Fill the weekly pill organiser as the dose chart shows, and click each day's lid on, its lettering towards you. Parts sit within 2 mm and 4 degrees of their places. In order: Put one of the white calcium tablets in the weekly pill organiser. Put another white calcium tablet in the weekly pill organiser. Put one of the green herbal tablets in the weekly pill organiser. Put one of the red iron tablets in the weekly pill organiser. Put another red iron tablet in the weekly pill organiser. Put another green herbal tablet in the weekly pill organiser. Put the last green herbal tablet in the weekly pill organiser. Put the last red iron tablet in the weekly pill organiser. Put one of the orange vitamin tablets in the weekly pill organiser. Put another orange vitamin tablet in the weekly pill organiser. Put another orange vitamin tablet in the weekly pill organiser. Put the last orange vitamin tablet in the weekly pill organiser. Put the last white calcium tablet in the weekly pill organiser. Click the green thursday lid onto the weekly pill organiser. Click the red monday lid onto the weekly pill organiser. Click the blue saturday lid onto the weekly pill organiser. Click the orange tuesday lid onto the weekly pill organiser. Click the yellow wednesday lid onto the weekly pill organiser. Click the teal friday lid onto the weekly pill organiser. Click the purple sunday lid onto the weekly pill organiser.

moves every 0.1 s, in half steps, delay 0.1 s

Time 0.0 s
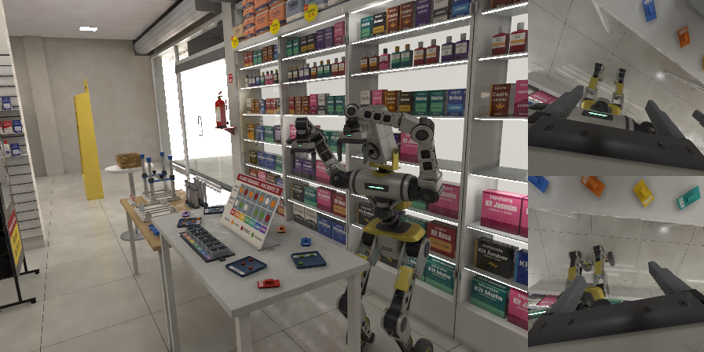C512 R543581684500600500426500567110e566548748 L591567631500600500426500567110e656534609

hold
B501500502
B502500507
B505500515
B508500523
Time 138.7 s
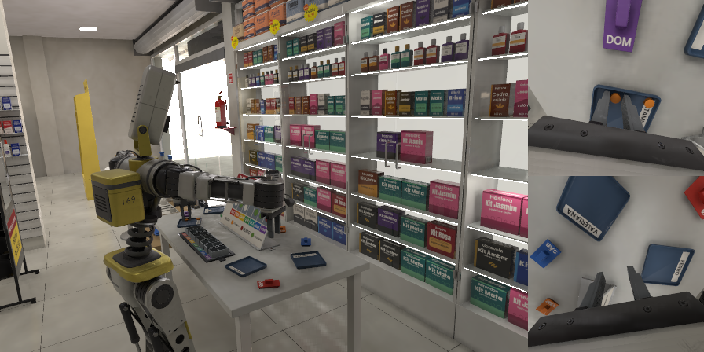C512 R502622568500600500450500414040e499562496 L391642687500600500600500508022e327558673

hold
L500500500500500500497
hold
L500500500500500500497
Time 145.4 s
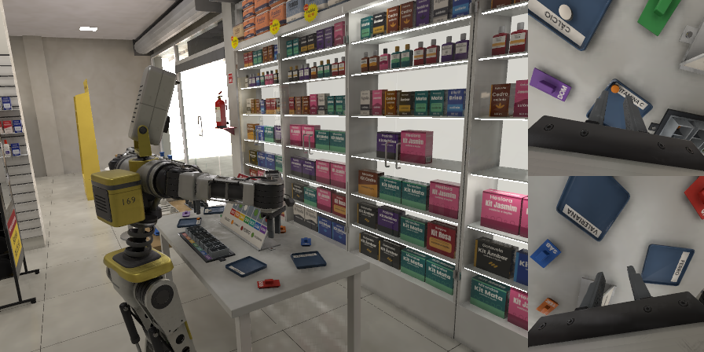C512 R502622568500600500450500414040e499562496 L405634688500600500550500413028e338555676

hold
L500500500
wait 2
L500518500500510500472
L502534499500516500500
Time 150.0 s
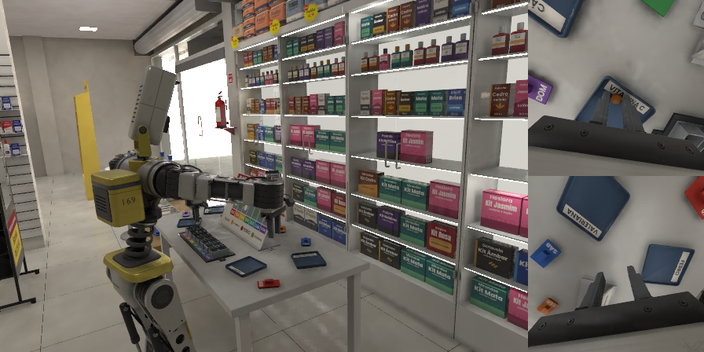C512 R502622568500600500450500414040e499562496 L404642684500600500550500413022e339559676

hold
L500500500500500500497
hold
L500500500500500500497
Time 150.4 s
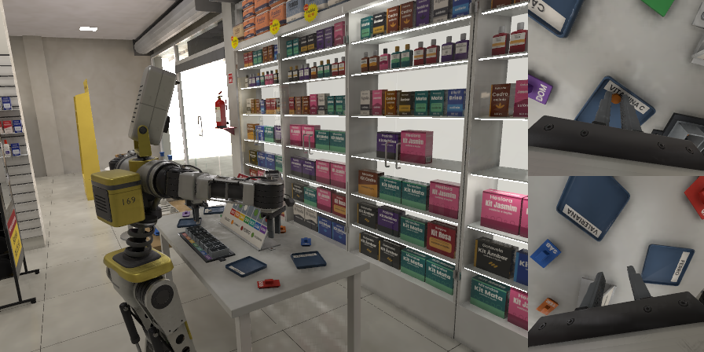C512 R502622568500600500450500414040e499562496 L404642684500600500550500413016e339559676

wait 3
Re500500500 L499470498e496482500
L503442492
L519426461
L535430427
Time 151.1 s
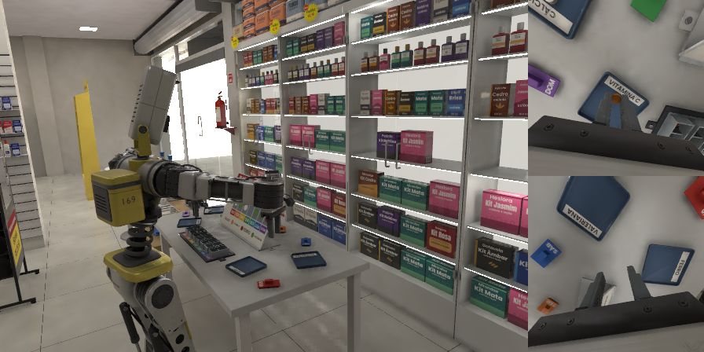C512 R502621568500600500450500414040e499562496 L405634682500600500550500413016e337555676

L548454400
L551482384
L555496378e581488506
L554500376e598488500
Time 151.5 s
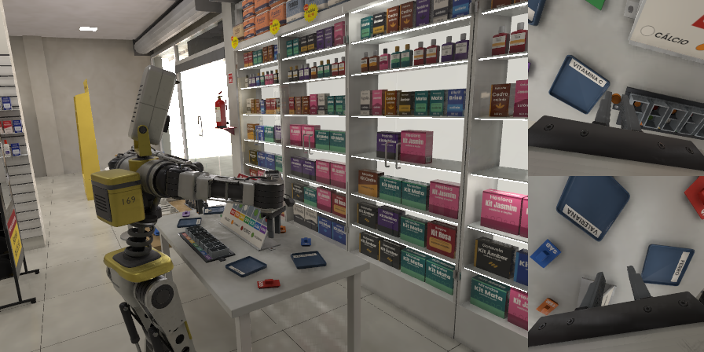C512 R502622568500600500450500414040e499562496 L415626660500600500549500413016e345552677

L555500378
L555500378
L555500378
L557500377
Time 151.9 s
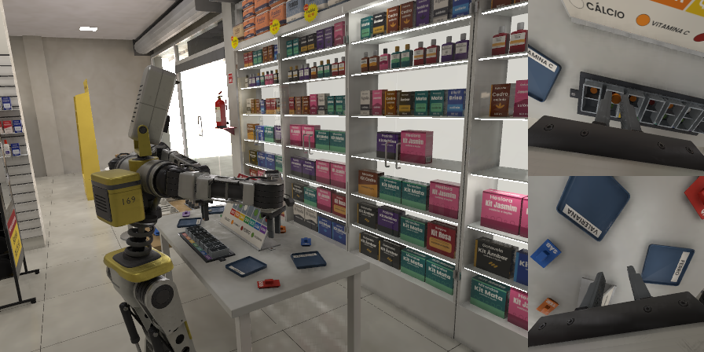C512 R502621568500600500450500414040e499562496 L426626634500600500549500413016e368551675

L557500377e620504449
L554500376e614504438
L554500376e607506428
L555502378
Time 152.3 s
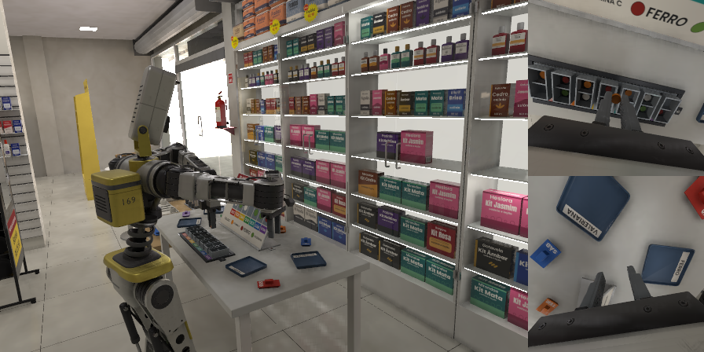C512 R502622568500600500450500414040e499563496 L438626607499600500550501413016e393552664

L556510380
L551522387
L533536423
L517544462
